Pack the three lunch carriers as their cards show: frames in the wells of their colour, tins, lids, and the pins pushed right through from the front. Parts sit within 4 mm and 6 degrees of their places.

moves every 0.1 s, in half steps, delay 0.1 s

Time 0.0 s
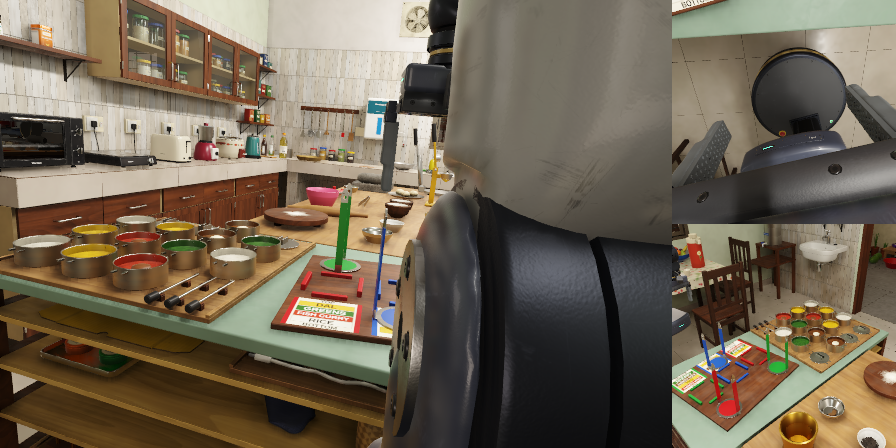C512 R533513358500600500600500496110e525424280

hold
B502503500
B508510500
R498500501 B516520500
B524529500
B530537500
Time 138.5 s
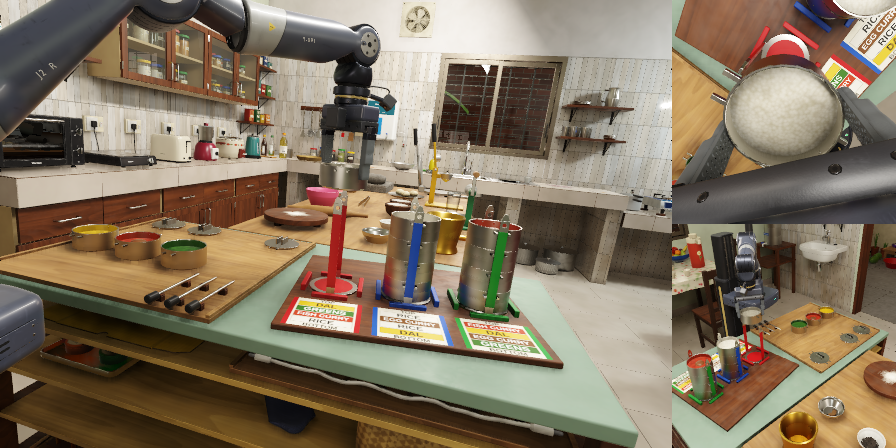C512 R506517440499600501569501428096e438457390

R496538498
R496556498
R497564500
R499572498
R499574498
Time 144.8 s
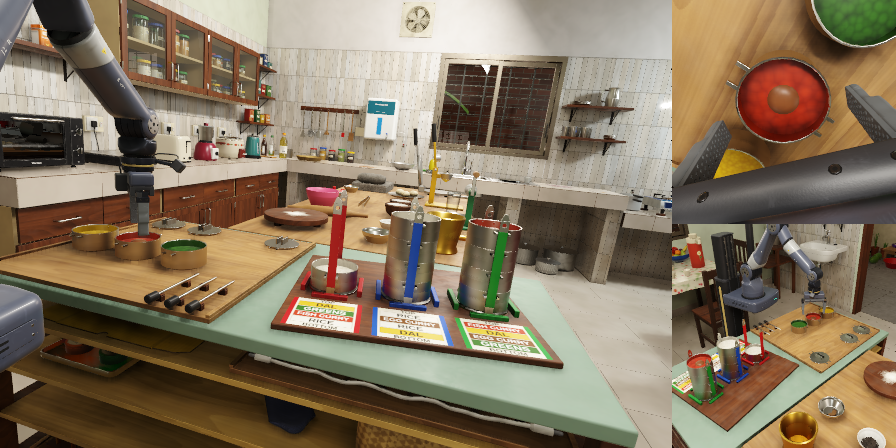C512 R393560465500600500556500417110e387443404

R499546498
R499548498
R500534500
R500518497
hold
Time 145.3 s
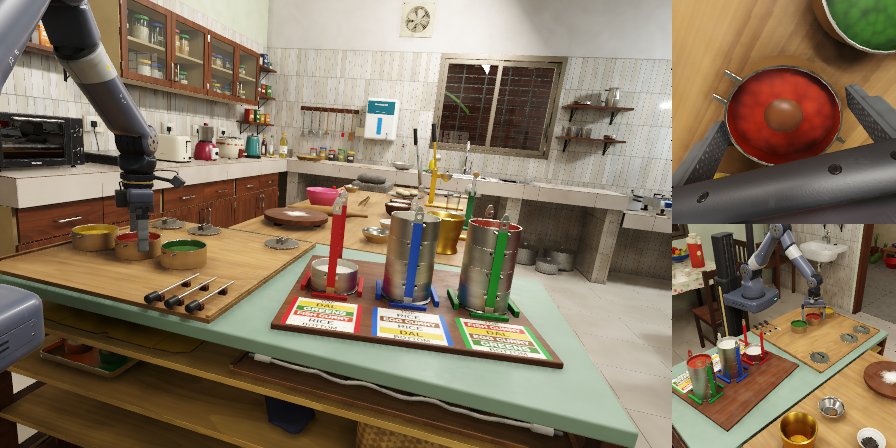C512 R393570465500600500556500417110e387448409

hold
R502500499500500500474
hold
hold
R499498498
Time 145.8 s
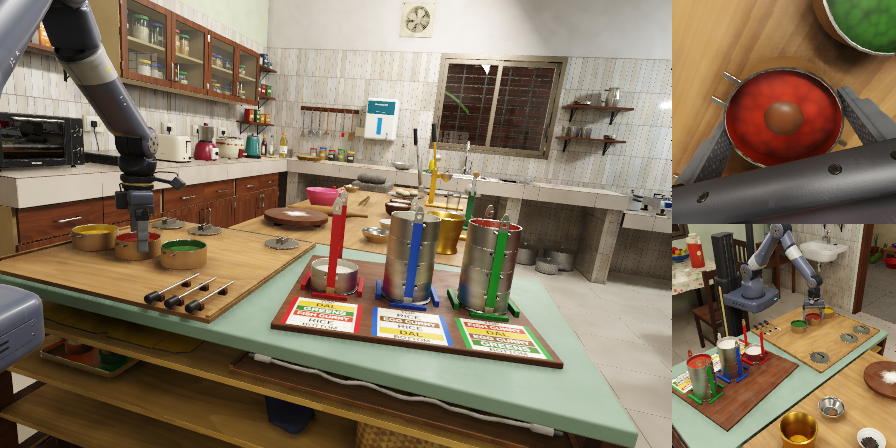C512 R393570465500600500556500417096e387448409

R500494497
R505470496
R510444497
R522430496
R536428491500498500500
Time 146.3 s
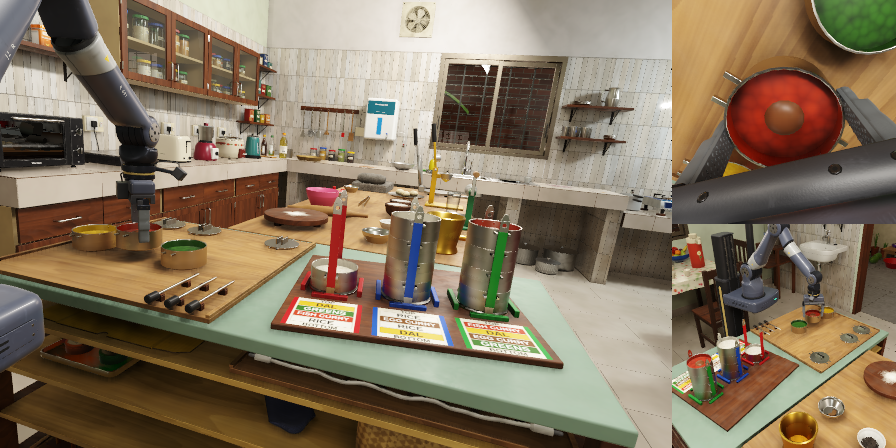C512 R395562465500600500556500417096e388445406

R562438487
R585454480500496500500
R595460477500496500500
R596460479500496500500
R599460479500496500500
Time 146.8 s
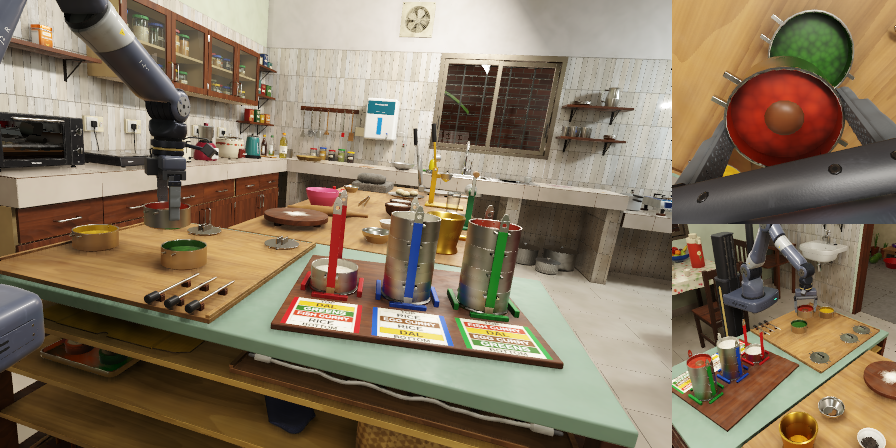C512 R415548460499600500559500419096e395439396

R596460479499496498500
R599460477499496498500
R598460478502496499500
R596460479502496499500
R595460477499496498500
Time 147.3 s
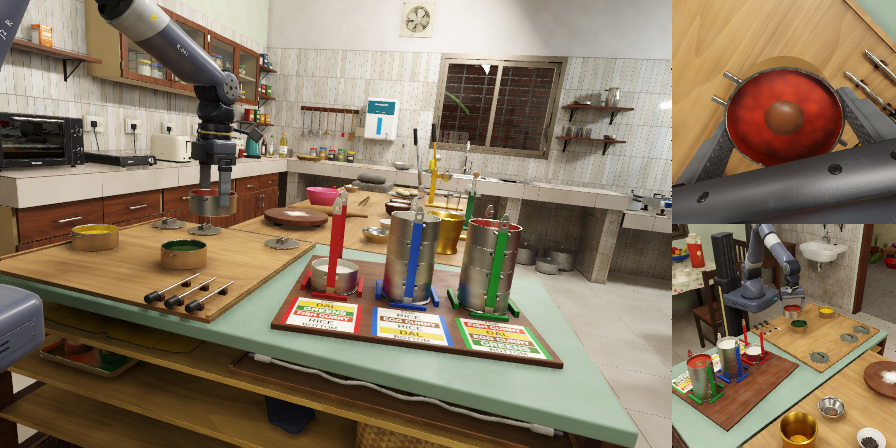C512 R444537454500600500562501422096e406438390

R593462479499496498500
R598460478500496500500
R598460478500496500500
R598460478500496500500
R596460479502496499500
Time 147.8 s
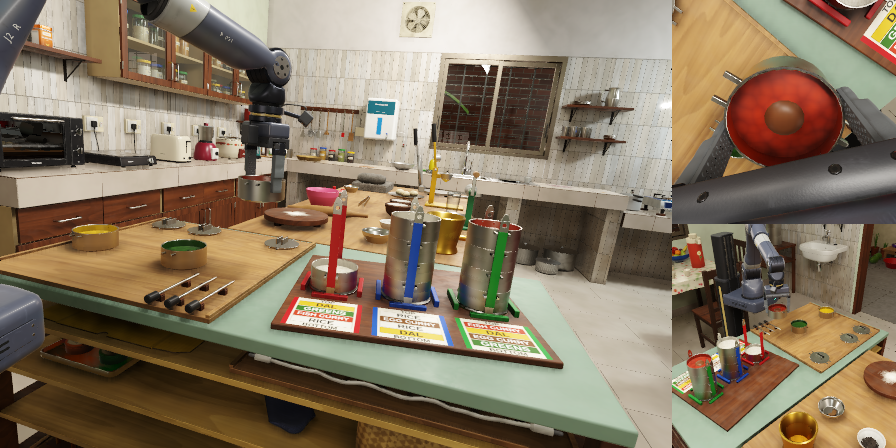C512 R468527448499600500565500424096e415440388

R596458479500496497500
R593460479499496498500
R593462479500496500500
R593466479500496500500
R585474480
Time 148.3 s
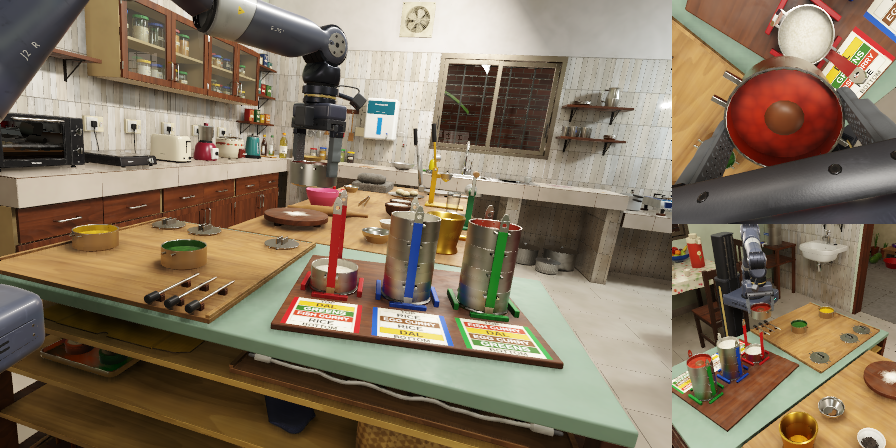C512 R494517442499600500568500427096e428448389

R561496485502498499500
R537512490502498499500
R516512495
hold
hold
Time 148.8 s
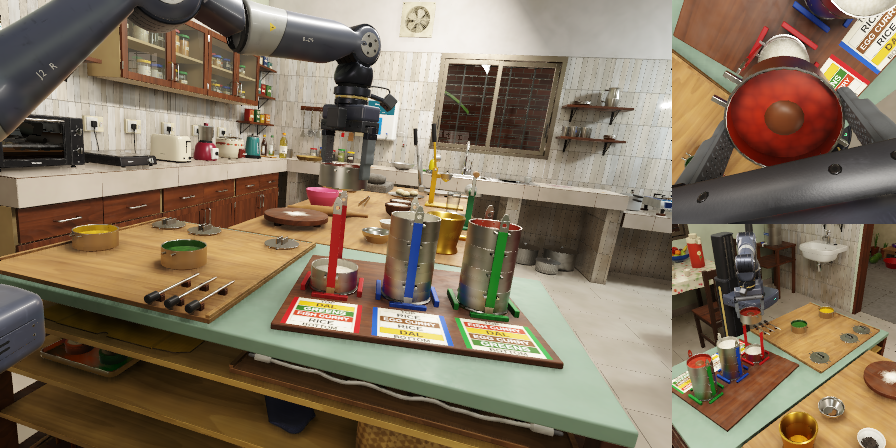C512 R507517439500600500569500428096e438457390

hold
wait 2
R494498499
hold
hold
R499496498
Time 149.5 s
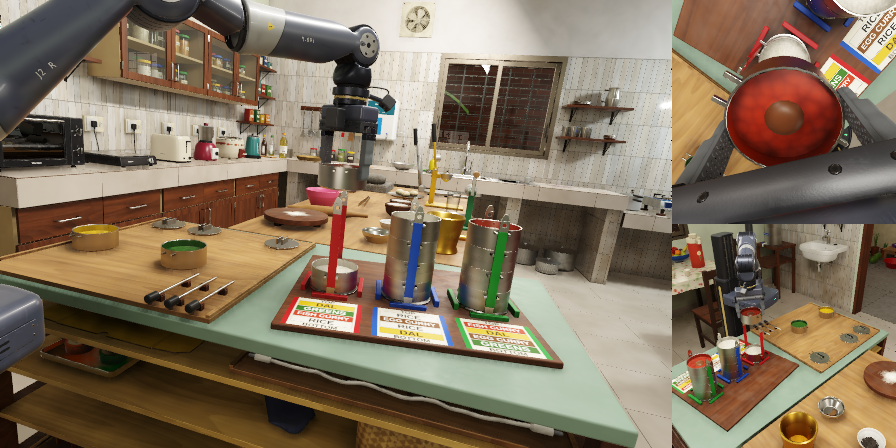C512 R506517440500600500569500428096e438456390

hold
R499500498
R499516498
R498536501
R498556501
R499566498
R499572498
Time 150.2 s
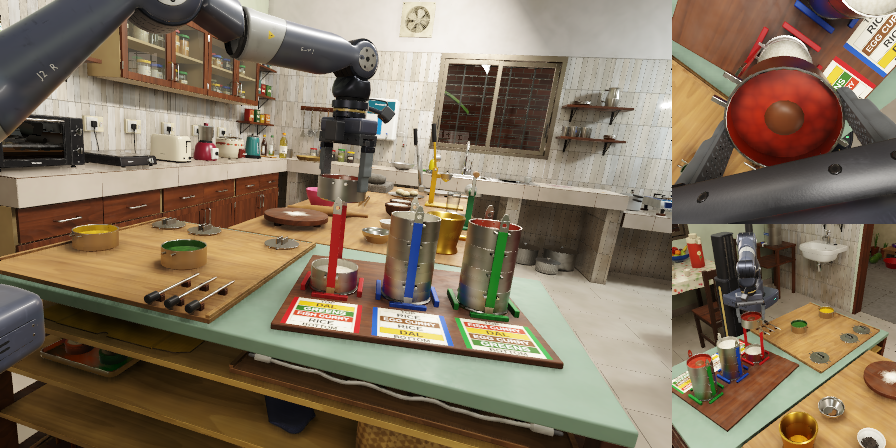C512 R506527440500600500569500428096e439458391

R499574498
R497584500
R499588498
R499576498
R499558498
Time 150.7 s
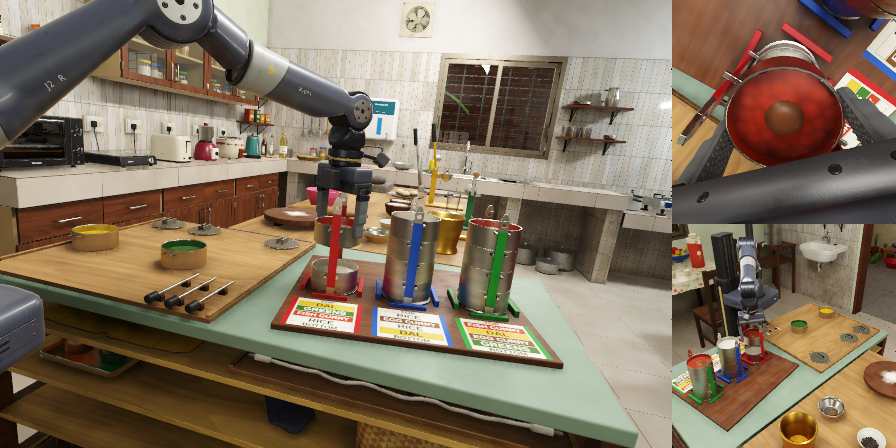C512 R506548440500600500569500428096e442463393

R499538498
R497522500
R497508500
hold
R499496498
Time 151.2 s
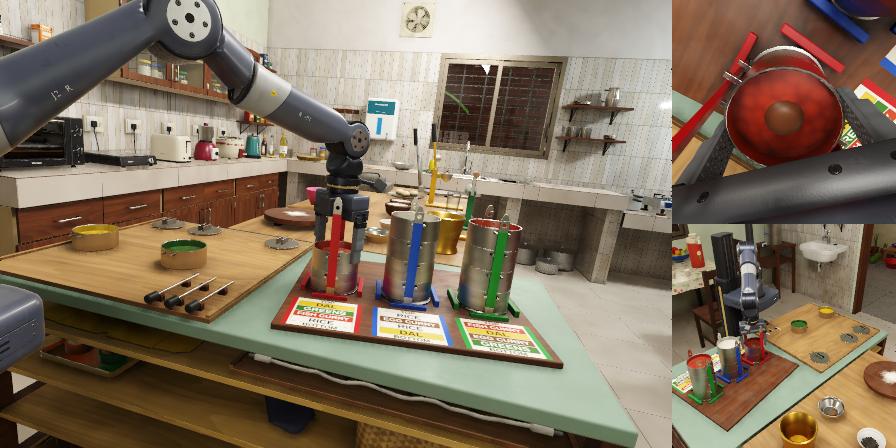C512 R506558440500600500569500428096e444466394

hold
hold
hold
R499498498500500500515
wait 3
R499482498
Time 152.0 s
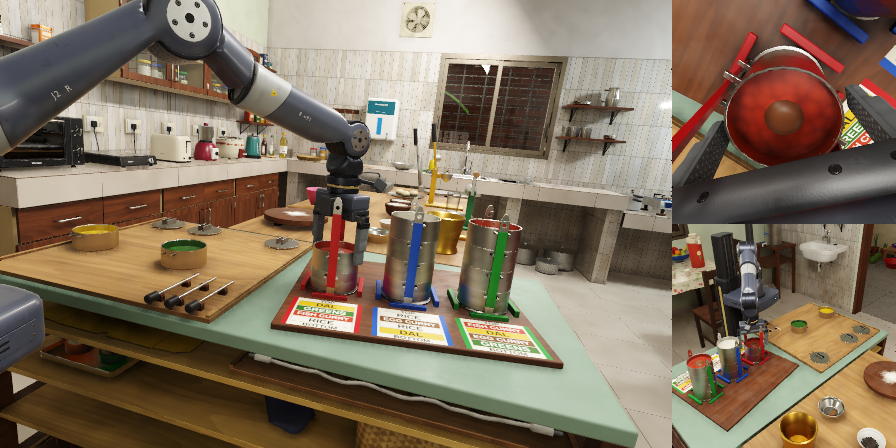C512 R506558440500600500569500428110e444466394

R497454500
R494424499
R490404500
R486394501
R482394503
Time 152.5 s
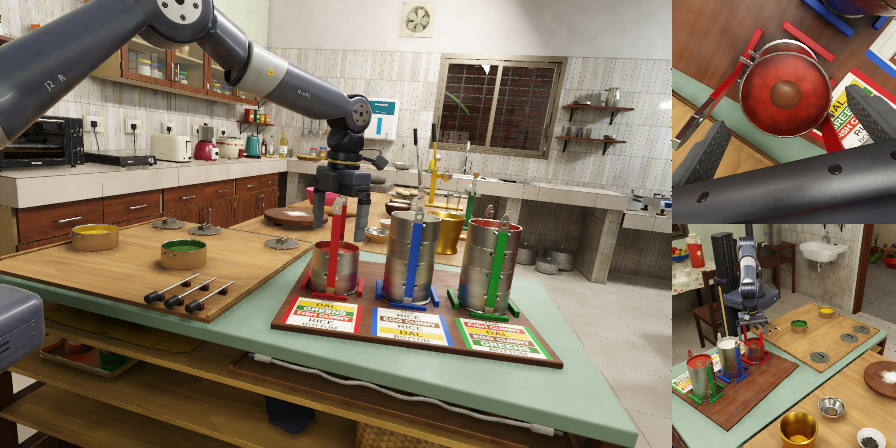C512 R505541440500600500569500428110e439459391

R475408503500502500500
R468436504
R449462508500504500500
R421488514498504501500
R401510518500506500500
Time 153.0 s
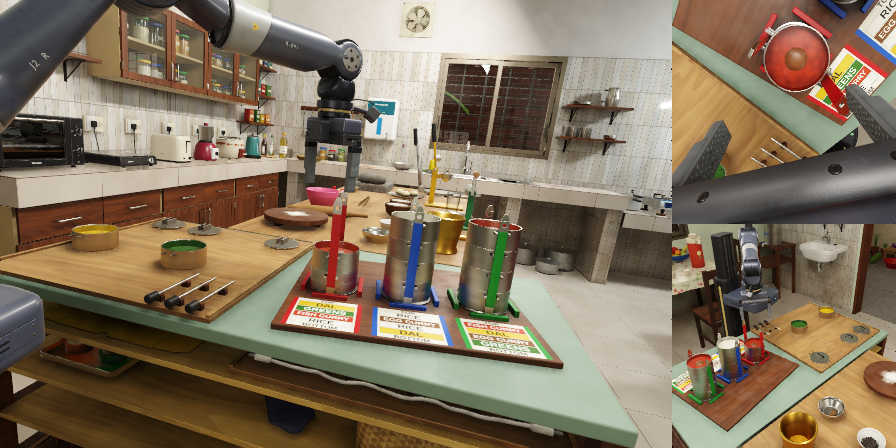C512 R497523442500600500568500426110e432451389

R401530518500506500500
R400542516500506500500
R403548517
R403548517500504500500
R406546517500506500500
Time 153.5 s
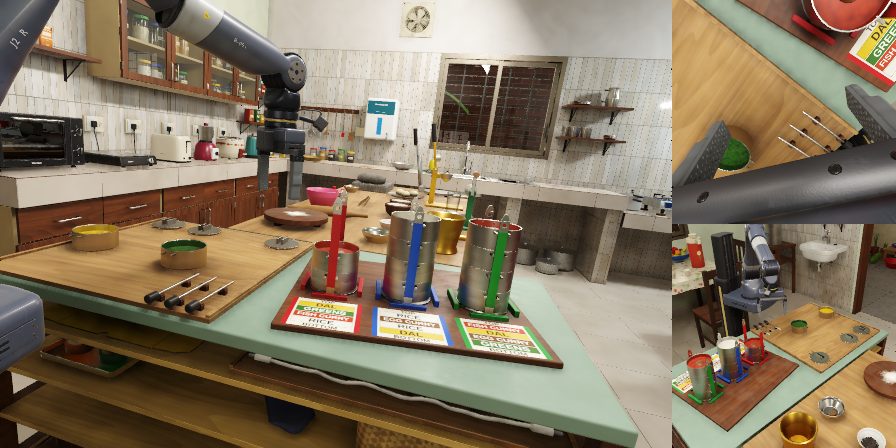C512 R471532447500600500564500423110e418442389

R403546517501506502500
R407546516501506502500
R407546516500506500500
R403548517500506500500
R403546517
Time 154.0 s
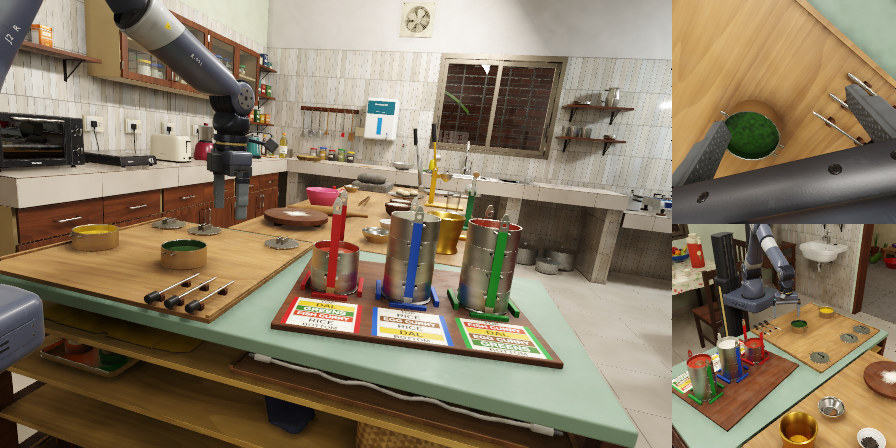C512 R443546453501600500559499419110e406440393

R406546517501504502500
R425546513500504503500
R452544508498504501500
R475532503500502500500
R490514500
